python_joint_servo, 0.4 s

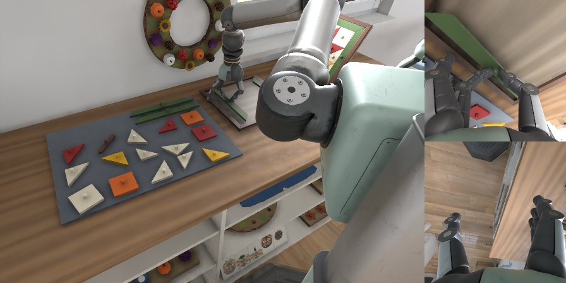R joints 144 31 -115 120 -72 42 113, 424 -140 247, -1 -1 -100, 47 88 -1, 126, tips 0 -75 145, 23 74 147, 0 74 147, -23 74 147. L joints 112 -14 117 97 67 18 -82, 525 414 50, 0 -2 -100, -1 -100 2, 7, tips 0 13 145, 23 -77 145, 0 -11 146, -23 -77 145. Torso joints 675. Base. Camera -397 280 646, 73 16 -67, 24 -97 3
right.servo_j([2.510, 0.542, -2.012, 2.086, -1.265, 0.730, 1.968])
right.gripper.move(0.126)
right.move_thumb(0.000, -0.075, 0.145)
right.move_index(0.023, 0.074, 0.147)
right.move_middle(0.000, 0.074, 0.147)
right.move_ring(-0.023, 0.074, 0.147)
left.servo_j([1.958, -0.244, 2.045, 1.694, 1.170, 0.319, -1.436])
left.gripper.move(0.007)
left.move_thumb(0.000, 0.013, 0.145)
left.move_index(0.023, -0.077, 0.145)
left.move_middle(0.000, -0.011, 0.146)
left.move_ring(-0.023, -0.077, 0.145)
torso.move(0.675)
base.move(0.000, 0.000, 0.000)

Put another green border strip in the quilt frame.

left.servo_j([1.950, -0.220, 2.022, 1.716, 1.175, 0.307, -1.485])
left.gripper.move(0.000)
left.move_thumb(0.000, 0.005, 0.141)
left.move_index(0.023, -0.078, 0.145)
left.move_middle(0.000, 0.001, 0.142)
left.move_ring(-0.023, -0.078, 0.145)
